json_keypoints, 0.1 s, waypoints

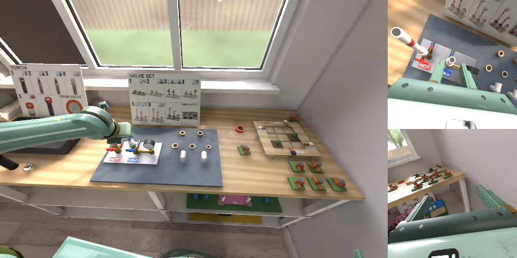R 237 -531 31, 98 -20 -7, -20 -98 -3, 110. L 469 362 166, 52 15 -84, 29 -96 0, 36. Camera 146 14 594, 69 12 -71, 18 -98 0
{"right": {"points": [119.6, -506.7, 38.9, 250.1, -467.3, 32.8, 223.6, -594.5, 28.3]}, "left": {"points": [407.4, 343.6, 267.1, 477.4, 335.5, 166.0, 461.1, 388.8, 165.9]}}

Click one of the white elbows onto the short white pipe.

{"right": {"points": [119.7, -506.9, 38.8, 250.2, -467.5, 32.7, 223.6, -594.6, 28.1]}, "left": {"points": [399.5, 330.1, 277.9, 469.2, 319.8, 176.4, 452.4, 376.0, 176.1]}}
